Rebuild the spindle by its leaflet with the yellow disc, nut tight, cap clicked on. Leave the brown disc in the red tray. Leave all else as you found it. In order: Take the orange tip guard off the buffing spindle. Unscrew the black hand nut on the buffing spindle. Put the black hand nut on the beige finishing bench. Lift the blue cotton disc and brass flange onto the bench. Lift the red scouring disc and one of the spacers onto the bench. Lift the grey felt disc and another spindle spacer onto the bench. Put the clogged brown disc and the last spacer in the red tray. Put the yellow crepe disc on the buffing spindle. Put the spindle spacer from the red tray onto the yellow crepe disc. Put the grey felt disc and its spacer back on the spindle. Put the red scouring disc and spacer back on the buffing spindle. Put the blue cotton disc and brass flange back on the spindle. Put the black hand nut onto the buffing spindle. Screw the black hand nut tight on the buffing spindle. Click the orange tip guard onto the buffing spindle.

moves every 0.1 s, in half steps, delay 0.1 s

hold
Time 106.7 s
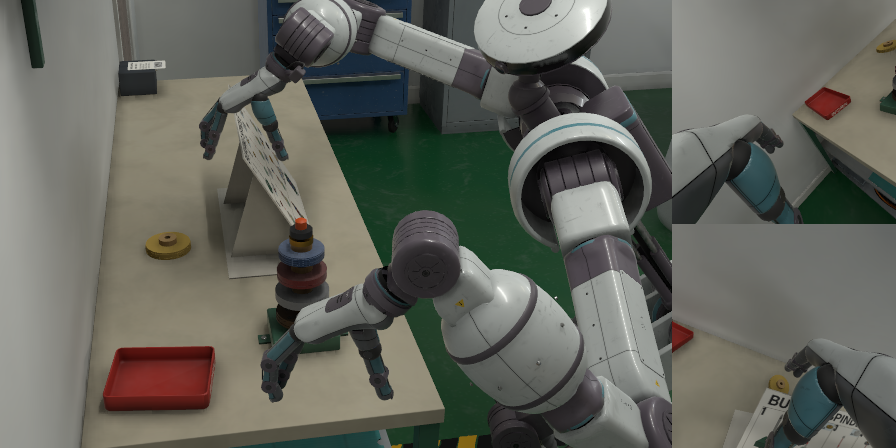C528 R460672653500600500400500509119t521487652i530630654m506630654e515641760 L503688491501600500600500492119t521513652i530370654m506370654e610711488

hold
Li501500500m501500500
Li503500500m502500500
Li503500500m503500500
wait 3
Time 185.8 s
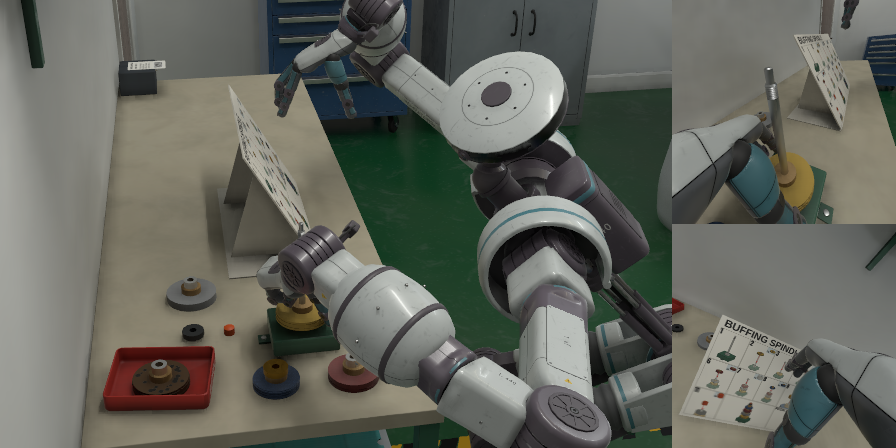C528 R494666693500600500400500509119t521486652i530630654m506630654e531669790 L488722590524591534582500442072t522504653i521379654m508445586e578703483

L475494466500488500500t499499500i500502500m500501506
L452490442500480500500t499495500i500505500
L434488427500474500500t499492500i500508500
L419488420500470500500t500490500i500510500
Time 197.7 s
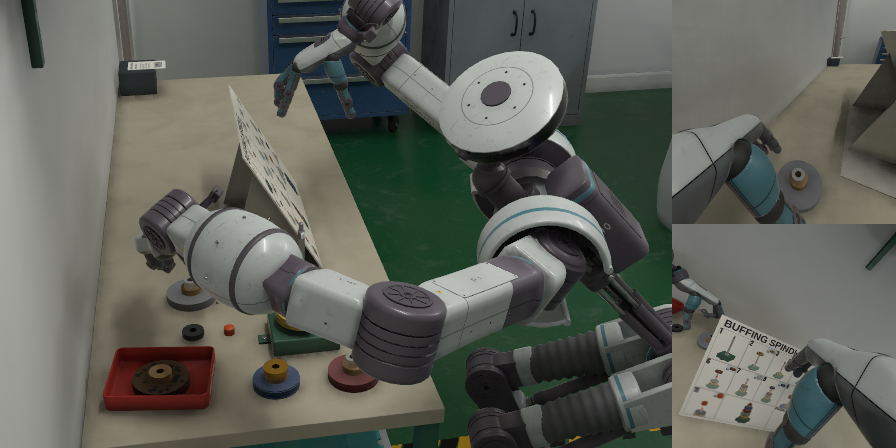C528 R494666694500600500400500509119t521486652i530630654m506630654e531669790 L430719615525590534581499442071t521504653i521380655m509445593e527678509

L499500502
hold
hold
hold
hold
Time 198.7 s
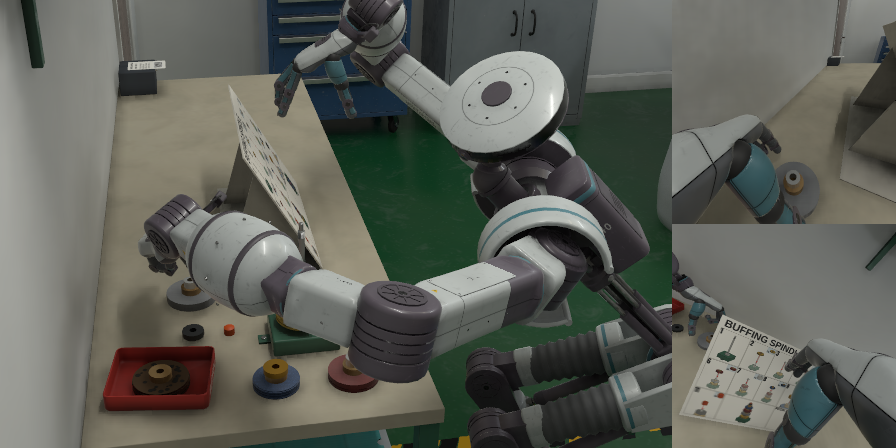C528 R494666693500600500400500509119t521486652i530630654m506630654e531669790 L431725620524591535582500442071t521504653i521380655m509445593e525678511

L504538507t500499500i500501500
L500520500t500496500i500505500
hold
Lt500496500i500504500
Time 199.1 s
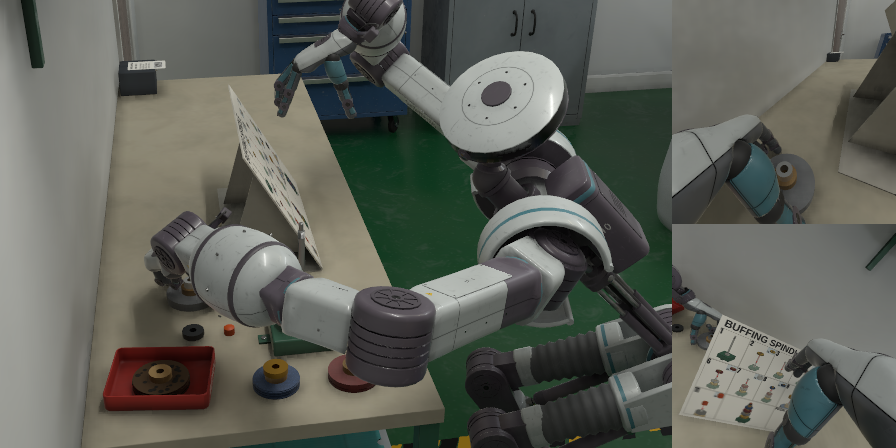C528 R494666693500600500400500509119t521486652i530630654m506630654e531669790 L432733622524591535582500442068t521503653i521382655m509445593e524681511

Lt500496500i500504500
Lt500499500i500504500
Lt500498500i500503500
L500500500t501490501i501509501m500500497
Lt501482501i502515501m500501496
Lt501481501i502517501
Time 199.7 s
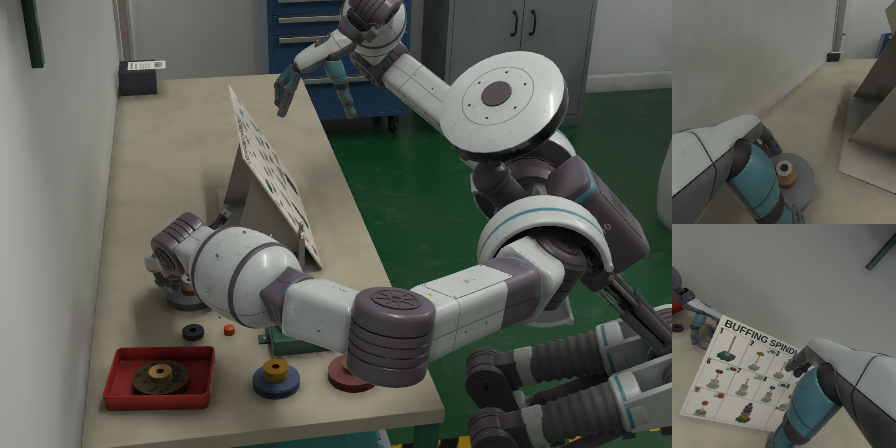C528 R494666693500600500400500509119t521486652i530630654m506630654e531669790 L432733622524591535582500442062t521499653i521387655m509445591e524681511

Lt500481500i501518500m500500496
Lm500500496
Lm500500496
Lm500500496
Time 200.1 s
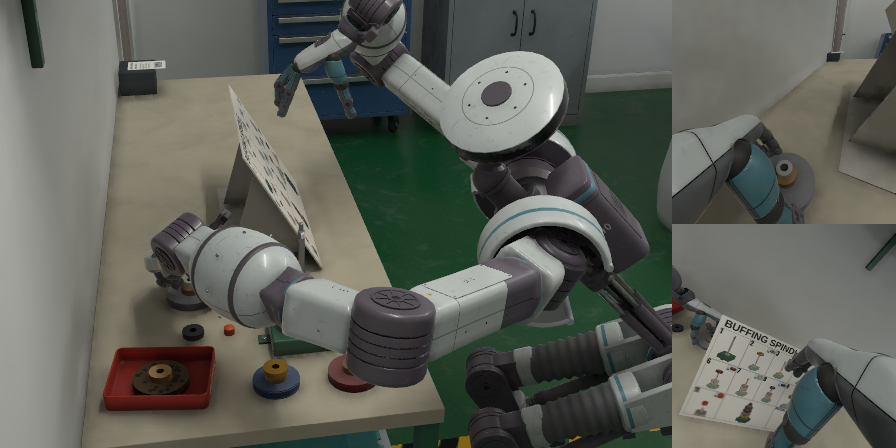C528 R494666693500600500400500509119t521486652i530630654m506630654e531669790 L432733622524591535582500442061t521498653i521388655m509446586e524681511

L502488499
L505466497t501481501m500500496
L515436492
L530410482m500499497
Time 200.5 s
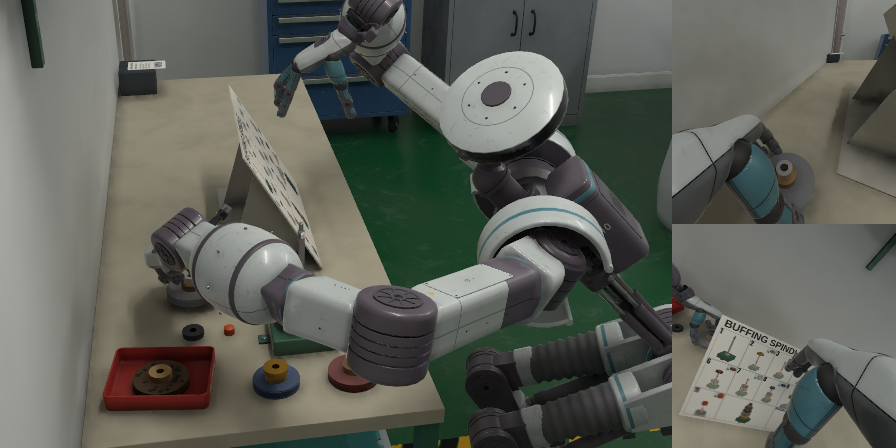C528 R494666693500600500400500509119t521486652i530630654m506630654e531669790 L433729622524591535582500443061t521498653i521388655m509446582e524680511

L548400472e541482474
L557398469
L563402464
L565404463
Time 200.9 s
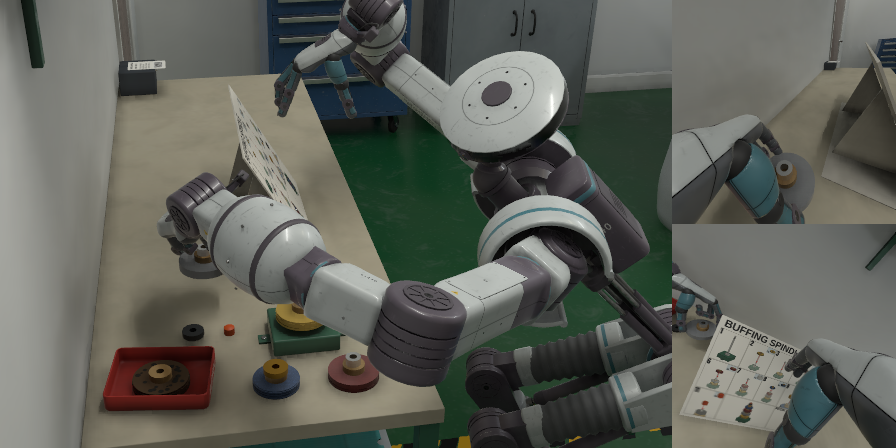C528 R494666693500600500400500509119t521486652i530630654m506630654e531669790 L442709616523591535582501443061t521498654i521388655m509445580e532676506

L568406461
L568406459
L567408457
L567410455e542500479
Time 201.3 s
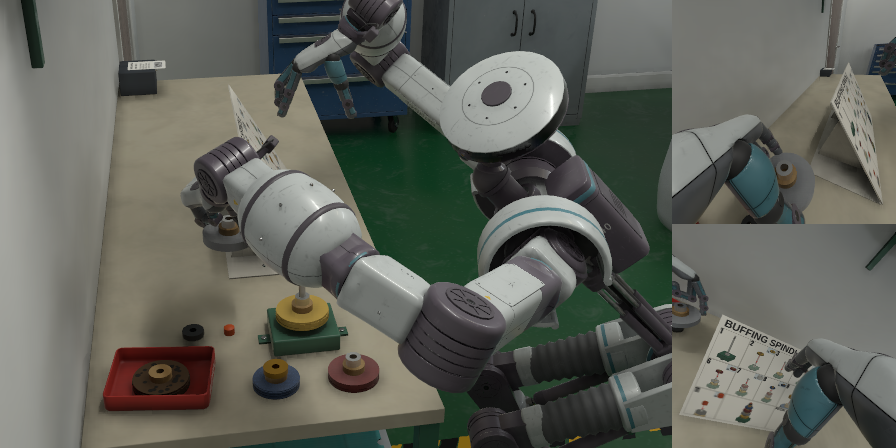C528 R494666693500600500400500509119t521486652i530630654m506630654e531669790 L456690609523591535582501443061t521498654i521388655m509445580e543673500

L568412453
L573418450
L580434446
L593462446
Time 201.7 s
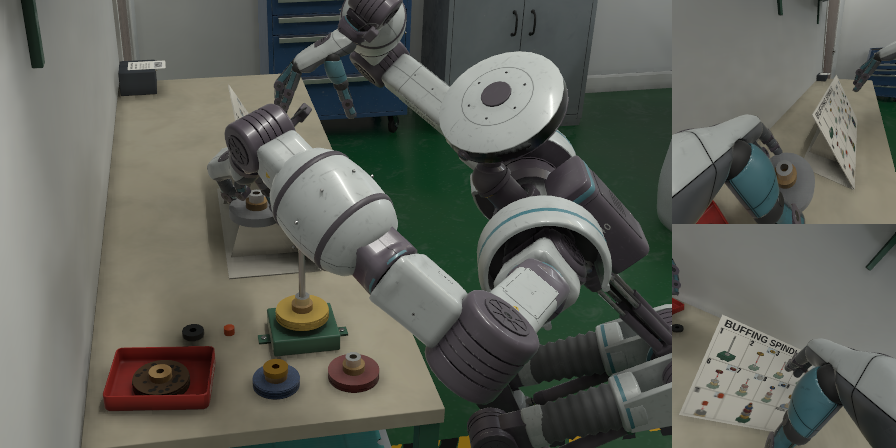C528 R494666693500600500400500509119t521486652i530630654m506630654e531669790 L470673599523591535582501443061t521498654i521388655m509445580e553674495

L589488453
L570506466
L543510481
L519508493
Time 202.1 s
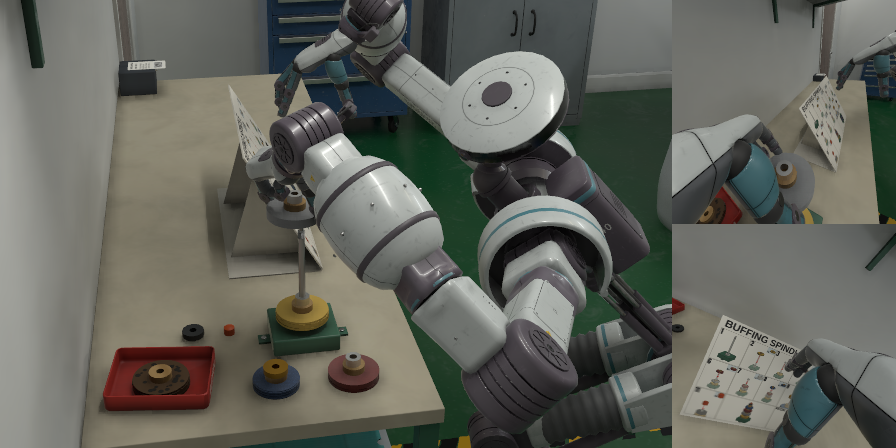C528 R494666693500600500400500509119t521486652i530630654m506630654e531669790 L487671591523591535582501443061t521498654i521388655m509445580e564681489

hold
L499500502
hold
L500500500498500499500
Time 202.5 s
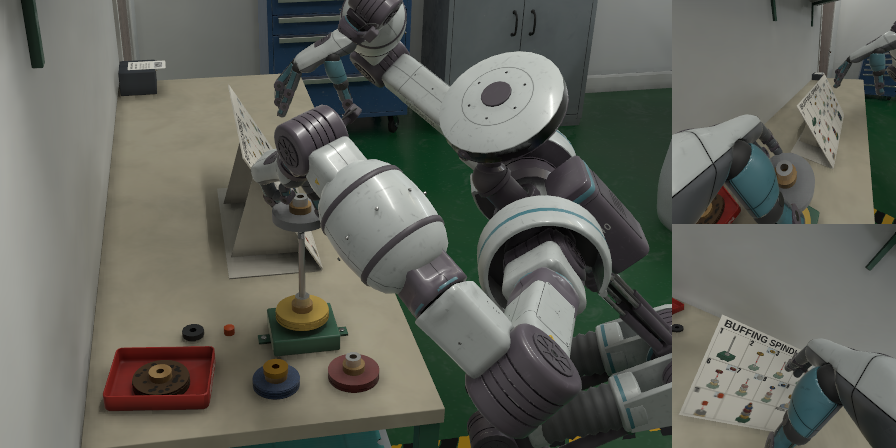C528 R494666694500600500400500509119t521486652i530630654m506630654e531669790 L488672590524591535582500443061t521498654i521388655m509445580e566682488

L500500500
hold
hold
L500508500
L500516500
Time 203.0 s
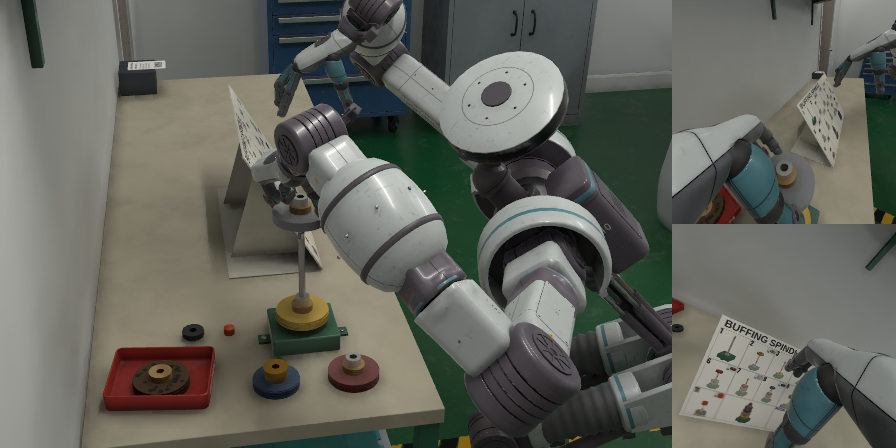C528 R494666693500600500400500509119t521486652i530630654m506630654e531669790 L488672590524591534582500443061t521498654i521388655m509445580e566682488

L501524498
L501526498
L500526500
L500522500
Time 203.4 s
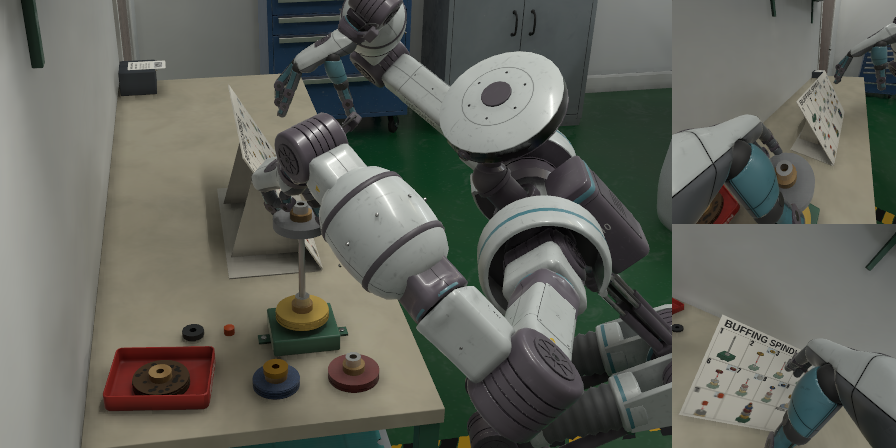C528 R494666693500600500400500509119t521486652i530630654m506630654e531669790 L488676590524591534582500443061t521498654i521388655m509445580e567684488

L500514500
hold
hold
hold
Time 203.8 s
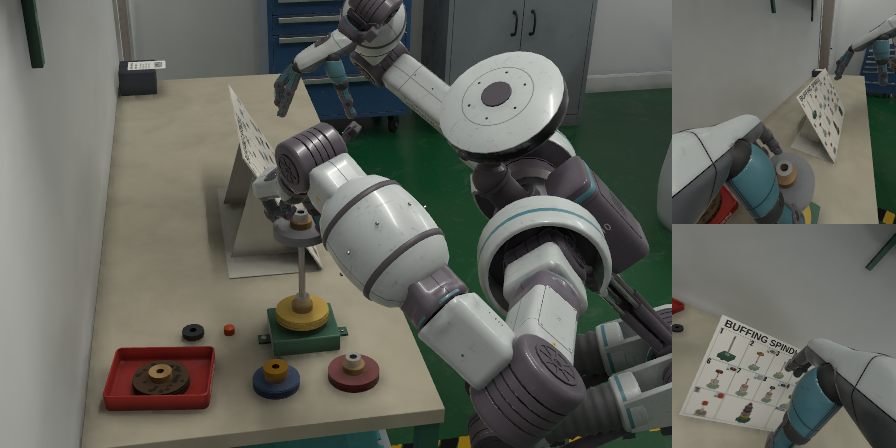C528 R494666693500600500400500509119t521486652i530630654m506630654e531669790 L488679590524591534582500443061t521498654i521388655m509445580e568685487

L500506500
L500514500
L500520500
L500516500
L500510500
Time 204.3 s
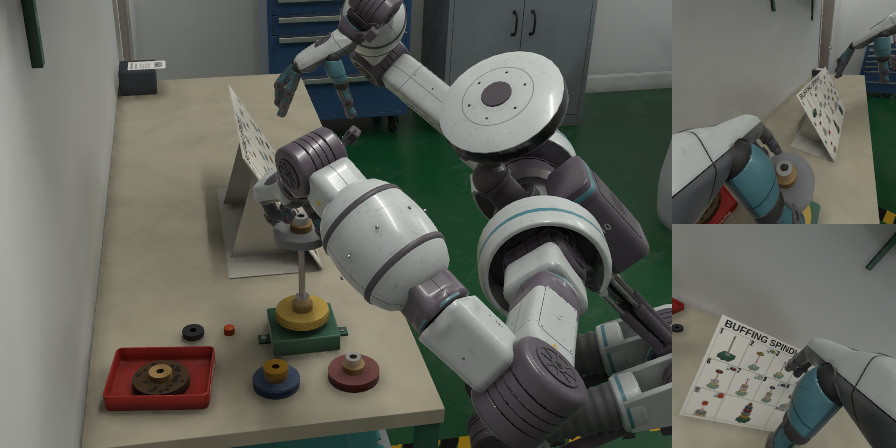C528 R494666693500600500400500509119t521486652i530630654m506630654e531669790 L488682590524591534582500443061t521498654i521388655m509445580e568687487

hold
hold
hold
L500520500
L500544500
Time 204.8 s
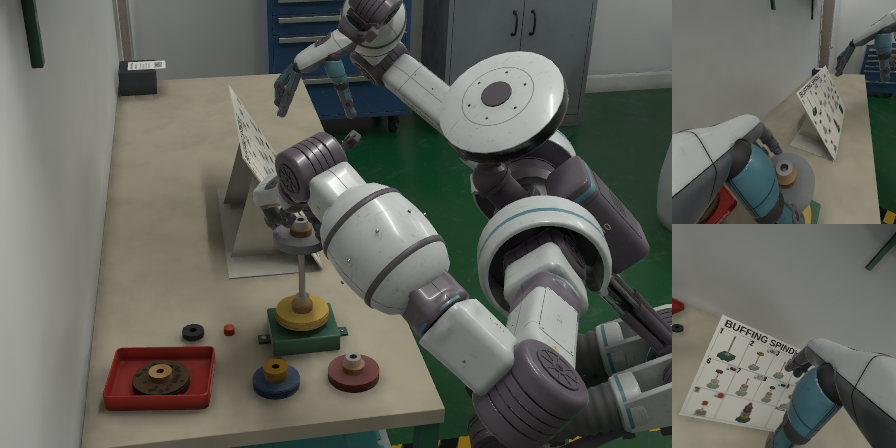C528 R494666693500600500400500509119t521486652i530630654m506630654e531669790 L488683590524591534582500443061t521498654i521388655m509445580e568687486

L500576500
L500594500
L500598500
L500586500
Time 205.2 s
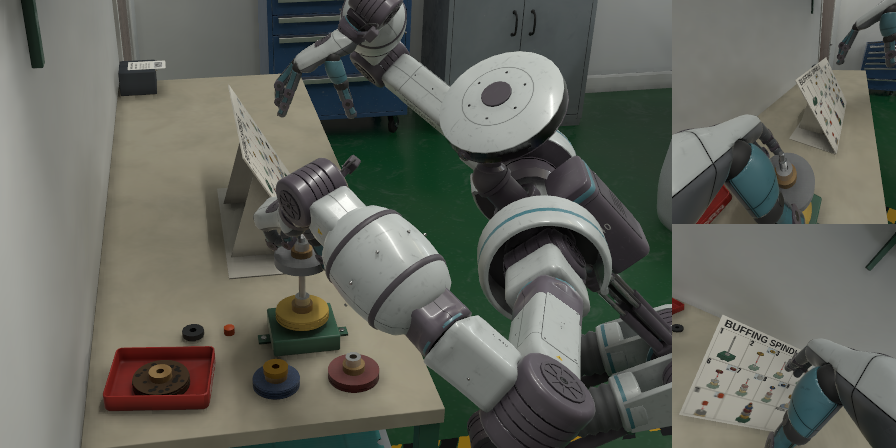C528 R494666693500600500400500509119t521486652i530630654m506630654e531669790 L488696590524591534582500443061t521498654i521388655m509445580e572693485

L500562500502500501500
L500540500t502486501i501513501m500500499
L500520500t500495500i500504500
L500508500t500501500i500499500m500500501
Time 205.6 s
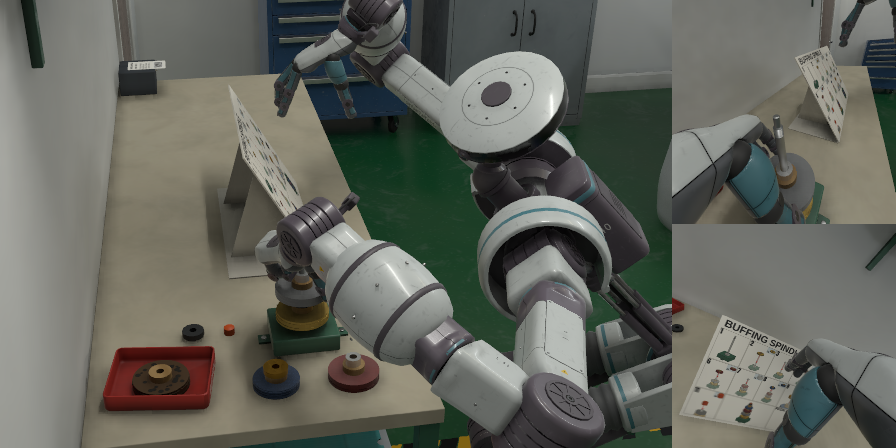C528 R494666693500600500400500509119t521486652i530630654m506630654e531669790 L488710590524590535582500442061t521498654i521388655m509445579e575699483

Lm500500501
hold
Lt500501500i500499500
Lt500503500i500497500
Lt500506500i500493500m500501504
Lt500504500m500500507
L500498500t500501500i500497500m500501509
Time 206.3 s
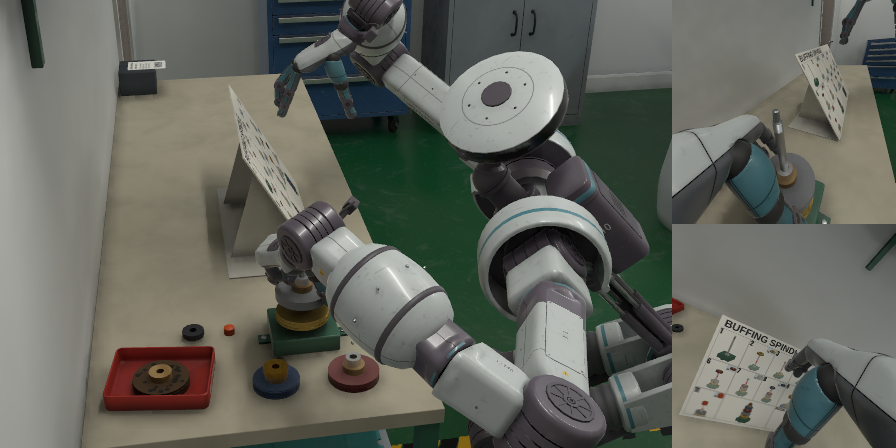C528 R494666693500600500400500509119t521486652i530630654m506630654e531669790 L488711590524591535582500443069t521504653i521382654m509445581e575699483

L496486491m500500507
L494472477i500502500m500500506
L499460452
L513458429t500494501i500507501m500500501
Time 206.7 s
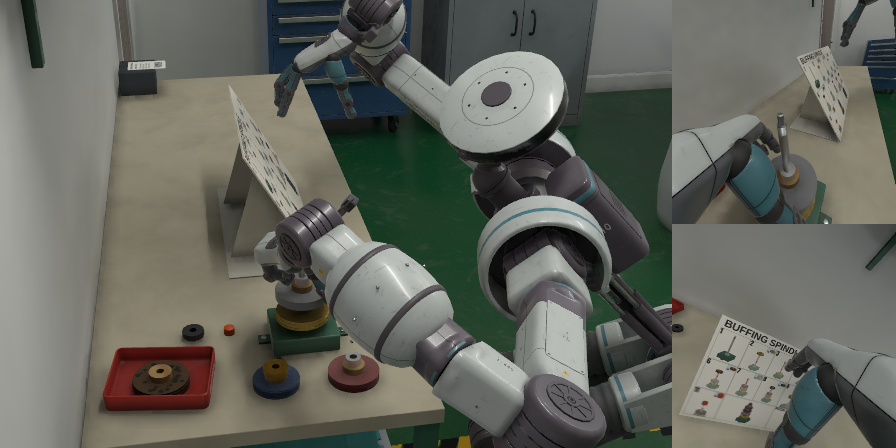C528 R494666693500600500400500509119t521486652i530630654m506630654e531669790 L487708588524590535582500443071t521505653i521380654m509446591e575699483

L532474413t500498500i500501500m500500501
L547496410t500495501i500506501m500500499
L556522414t500501499i500498499m500500501e569568491
L558538421i500498500
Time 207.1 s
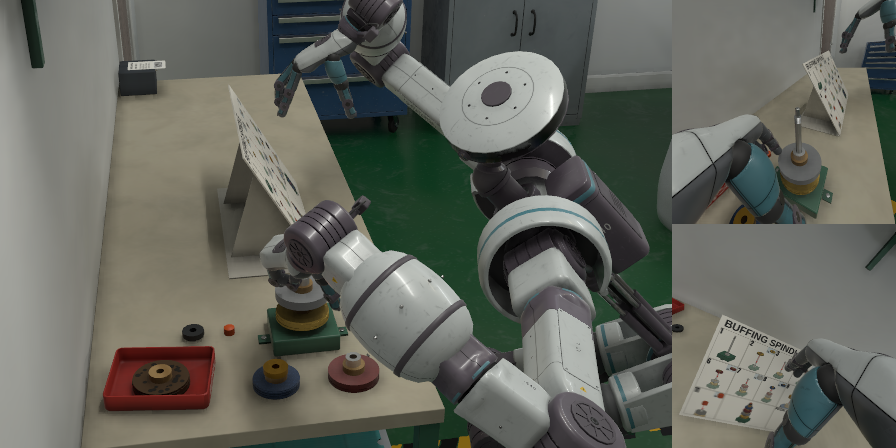C528 R494666693500600500400500509119t521486652i530630654m506630654e531669790 L493703573524590535582501443066t521501654i521384655m509446592e584708482

L556556431
L551562440t500501500
L540556455
L527542470
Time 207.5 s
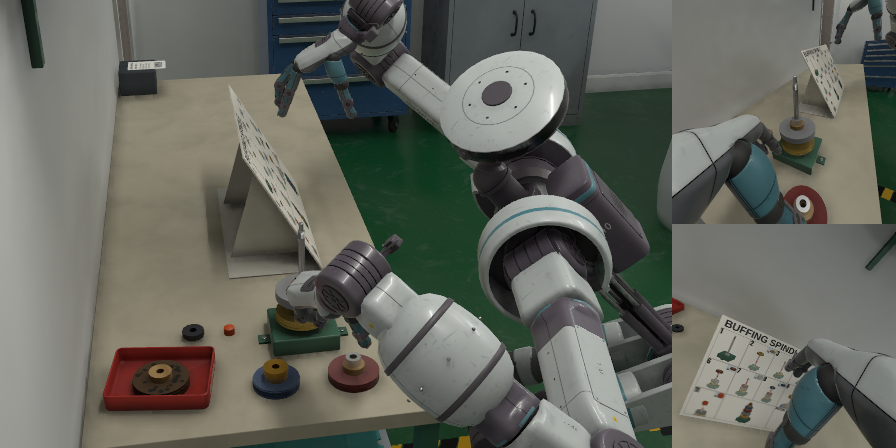C528 R494666693500600500400500509119t521486652i530630654m506630654e531669790 L504713558524590536582501443068t521502653i521382655m509446593e599723482

L514524487
hold
hold
hold
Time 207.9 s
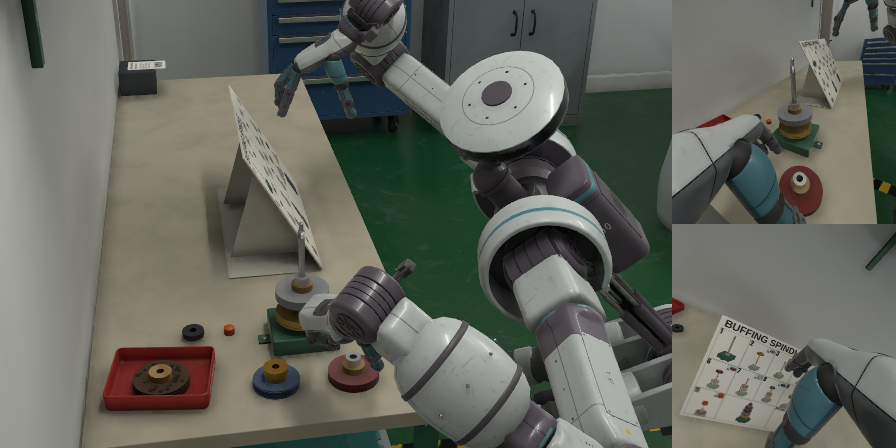C528 R494666693500600500400500509119t521486652i530630654m506630654e531669790 L508719555524590535582500443068t521502653i521382655m509446593e604728483

hold
hold
hold
L507516510
L512534522
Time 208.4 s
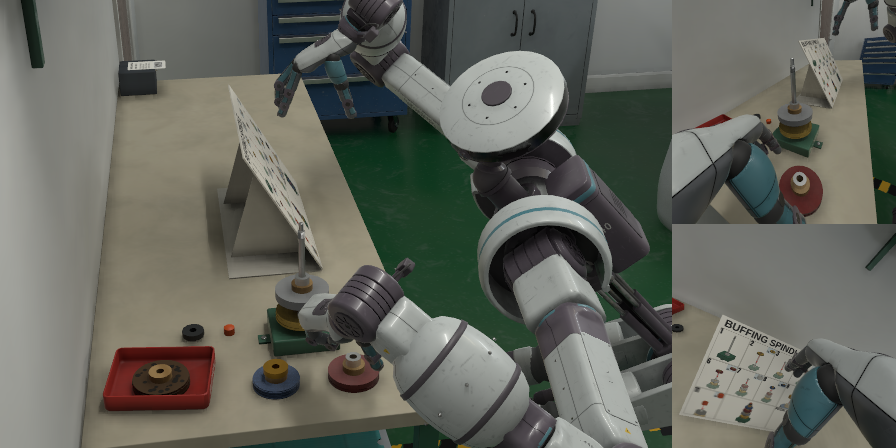C528 R494666693500600500400500509119t521486652i530630654m506630654e531669790 L508719555524591535582500443068t521502653i521382655m509446593e604728483

L516554530
L515562527e529518507
L509554519
L504538507t500499500i500501500
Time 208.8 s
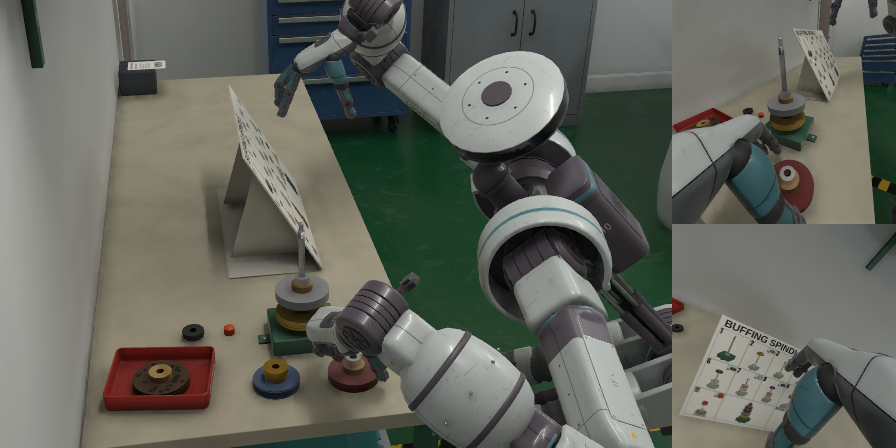C528 R494666693500600500400500509119t521486652i530630654m506630654e531669790 L511730560525591534582500443068t521502653i521382655m509446593e608732484

L500518500t500496500i500504500
L501508498
L500502500t500496500i500503500
Lt500496500i500503500
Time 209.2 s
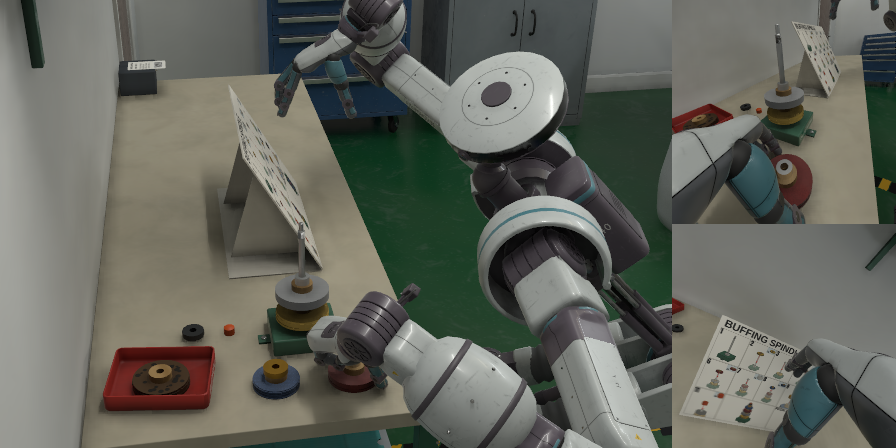C528 R494666693500600500400500509119t521486652i530630654m506630654e531669790 L511733560524590535582500443062t522499653i521386655m509446593e611733484

Lt500496500i500503500
Lt500496500i500503500
Lt500496500i500504500
Lt499500500i501500500
Lt500494500i501506500m500500498
Lt500487500i501513500m500501496
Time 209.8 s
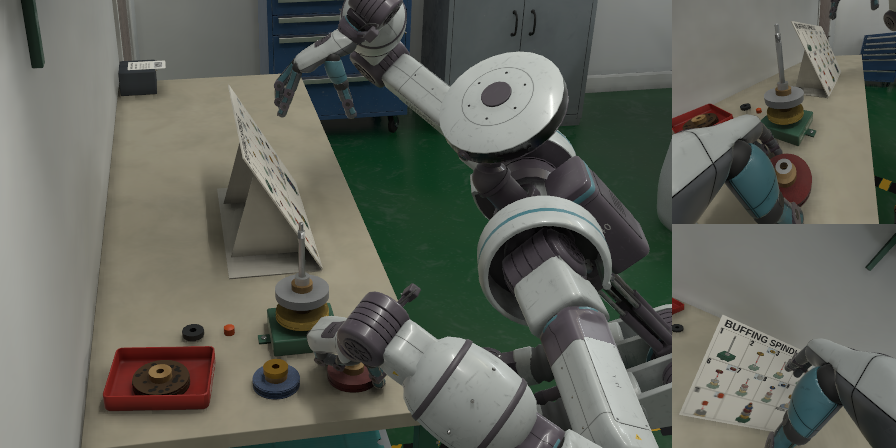C528 R494666693500600500400500509119t521486652i530630654m506630654e531669790 L511733560524591535582500443057t521495653i521389655m509446593e611733484

Lt501482500i501517500
Lm500500496
Lt501480499i501519500m500500496
Lm500500496
